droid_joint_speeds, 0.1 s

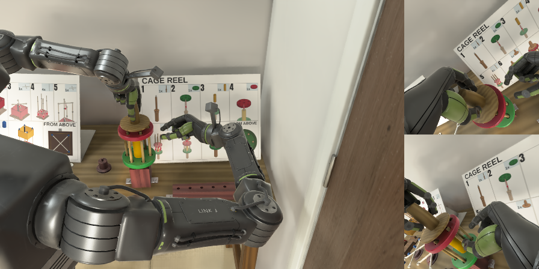R joints 58 44 -64 79 137 -48 0, 526 -82 198, -41 85 -34, 90 43 -1, 13, tips 15 28 124, 15 68 126, 6 44 74, -10 40 66, -22 39 60. L joints 104 11 -92 98 68 -100 107, 489 -6 271, 1 -1 -100, -92 -39 0, 28, tips 15 -25 124, 24 -68 125, 7 -68 125, -9 -41 66, -21 -39 60. Torso joints 371. Base. Camera -232 -503 836, 74 30 -60, 38 -93 1

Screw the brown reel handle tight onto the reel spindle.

[0.01, -0.01, -0.01, 0.01, -0.01, 0.01, 0.01, 0.87, 0.000, 0.000, 0.000, 0.000, 0.000, 0.000, 0.000, 0.000, 0.000, 0.000, 0.000, 0.000, 0.000, 0.000, 0.000, 0.44, -0.28, -0.57, -0.29, 0.66, 0.16, 0.60, 0.73, 0.000, 0.000, 0.000, 0.000, 0.000, 0.000, 0.000, 0.000, 0.000, 0.000, 0.000, 0.000, 0.000, 0.000, 0.000, 0.000, 0.000, 0.000, 0.00]
